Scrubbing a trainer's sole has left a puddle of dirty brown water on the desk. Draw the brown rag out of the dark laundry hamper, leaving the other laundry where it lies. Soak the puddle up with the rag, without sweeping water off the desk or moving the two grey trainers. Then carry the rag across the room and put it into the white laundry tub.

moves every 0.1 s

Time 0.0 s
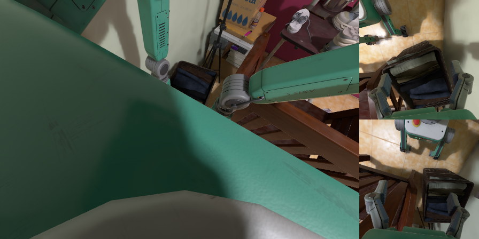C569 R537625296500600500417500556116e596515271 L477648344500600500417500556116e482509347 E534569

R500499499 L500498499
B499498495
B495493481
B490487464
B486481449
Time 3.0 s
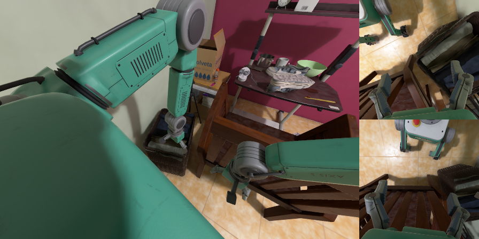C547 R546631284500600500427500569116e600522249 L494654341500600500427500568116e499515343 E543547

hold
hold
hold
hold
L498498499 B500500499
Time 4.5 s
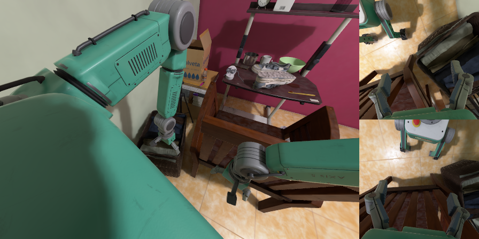C547 R546631284500600500427500569116e600522249 L483654339501600500421501561116e494516348 E543547

L480499494500496500500 B504500478
L479498493501495500500 B504501477
L479498492501495501500 B504501476
L479498491500495501500 B504501475
L479499492500495500500 B504501475
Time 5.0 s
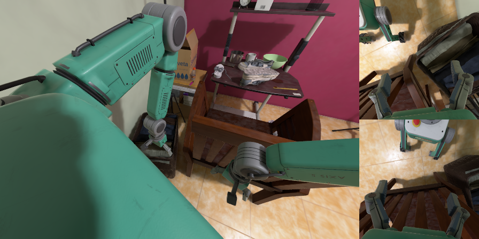C547 R546631284500600500427500569116e600522250 L471654335500600500416500554116e487518352 E543547

L479499492500495500500 B504501476
L479498491500495500500 B504501476
L480498491500496500500 B504501477
L481498491500496500500 B504501477
L482499491500496500500 B504501479
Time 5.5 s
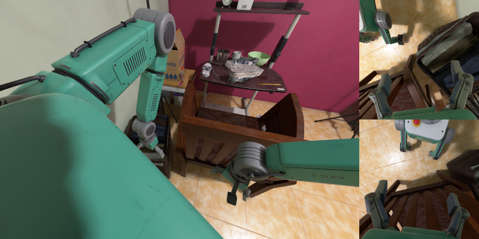C547 R546631284500600500427500569116e601522249 L461654331500600500412500547116e481521357 E543547

L484499491500496500500 B503501480
L485498492500496500500 B503501482
L486498493500497500500 B503501483
L488499493500497500500 B503500485
L490499493500497500500 B502500487
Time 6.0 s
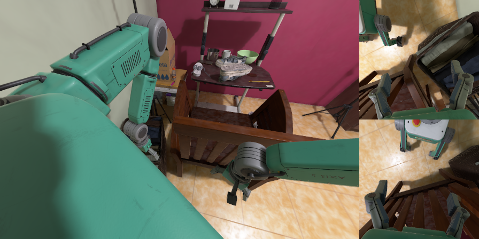C547 R546631284500600500427500569116e601522249 L453654327501600500409501541116e474524360 E543547

L492498494 B502500489
L493498495501499500500 B501501492
L495499497501499500500 B501501494
L497499498500499500500
hold
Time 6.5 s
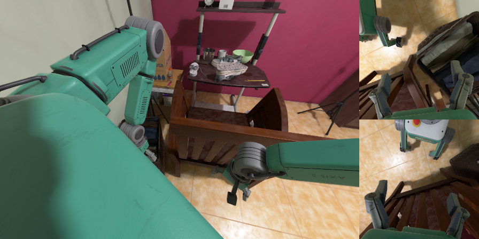C547 R546631284500600500427500569116e601522249 L450654326501600500408500539116e472526361 E543547

hold
L496501510501499500460
L491505523502497500460
L486509536503496499460
L483511544504495499460
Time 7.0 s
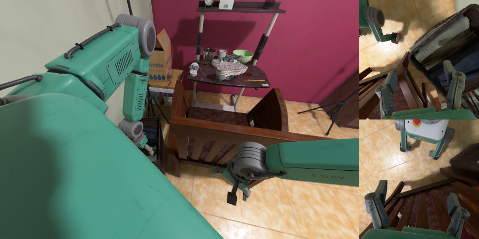C547 R546631284500600500427500569116e601522249 L446657337501600503406500535084e465525363 E543547

L481512549505495499460
L481511550505495499473
L482511550505495499500
L482512550505494500500
L481512550505494500500
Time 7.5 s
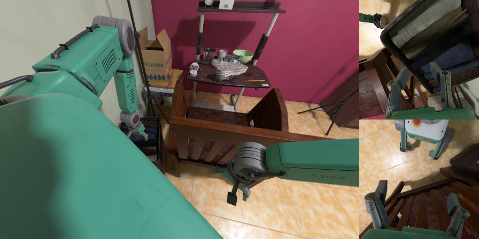C547 R546631284500600500427500569116e601522249 L437665364502599511403499525049e447526366 E543547

L481511550505495499500
L481511550506495499500
L481512550506494499500
L483512549505494499500
L482511549505495499500
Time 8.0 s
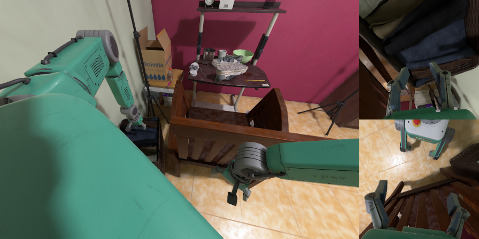C547 R546631284500600500427500569116e601522248 L427672391502598520401499515049e430534366 E543547

L482511549505495499500
L481511549505495499500
L482511548505495499500
L483510545505495499500
L487507535504496500500
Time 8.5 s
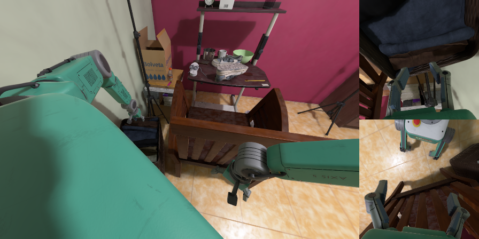C547 R547631283500600500427500569116e601522248 L419679414502596527400500507049e418549362 E543547

L491503524503497500500
L497500511
hold
hold
L502498498501500500500
